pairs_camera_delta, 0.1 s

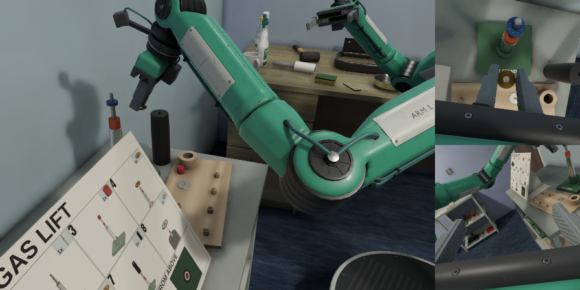R 333 -367 1055, -48 49 -73, -83 0 55, 110. L -163 -92 738, -47 70 54, 24 -48 84, 23. Camera 549, 4 -86 -50

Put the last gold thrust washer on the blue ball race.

R: position x=+0 y=+0 z=+0 rotation rx=+0.0 ry=-0.1 rz=+0.1 | L: position x=-32 y=-26 z=-8 rotation rx=-0.2 ry=+4.1 rz=+2.9 grip=-5
